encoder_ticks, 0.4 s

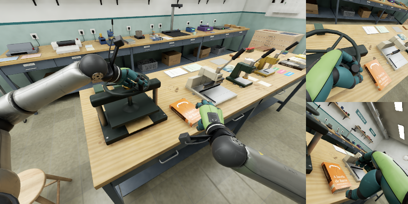R joints 59 35 -70 130 0 -80 70, 534 -32 208, 59 14 -79, 77 17 61, 73, tips 15 3 125, 21 90 126, 4 91 125, -12 91 122, -28 93 108. L joints 69 67 -52 122 63 -67 113, 557 220 307, 35 -71 -60, -80 -57 21, 6, tips 15 -37 125, 23 -56 125, 7 -59 127, -10 -40 67, -22 -39 60. Camera 131 28 583, 73 26 -63, 33 -94 0
2719,2442,1251,3523,2050,1133,2845,73,15,3,125,21,90,126,4,91,125,-12,91,122,-28,93,108,2838,2811,1458,3437,2760,1286,3330,6,15,-37,125,23,-56,125,7,-59,127,-10,-40,67,-22,-39,60

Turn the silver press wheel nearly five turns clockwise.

2719,2441,1251,3521,2050,1132,2844,73,15,2,124,21,90,126,4,91,125,-12,91,121,-28,92,108,2759,3076,1494,3434,2980,1468,3127,2,14,-37,124,23,-56,125,6,-53,124,-10,-40,66,-21,-39,60
